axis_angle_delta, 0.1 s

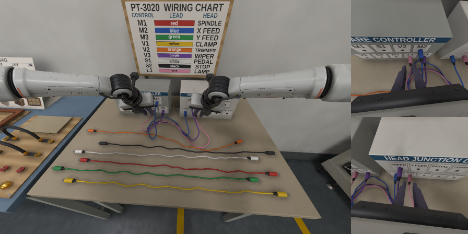R 601 -87 82, 51 9 -86, -6 -99 -13, 22. L 599 168 81, 51 -8 -86, 8 -99 14, 22. Base. Head 3 44. Camera 152 4 487, 72 4 -69, 5 -100 0

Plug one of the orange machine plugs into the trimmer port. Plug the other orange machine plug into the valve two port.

right position: -1.6 -2.6 1.8; rotation: -0.09 0.10 -0.99 6.7
left position: -1.5 2.8 0.1; rotation: 0.11 0.12 0.99 9.3
base: 0.0 0.0 0.0
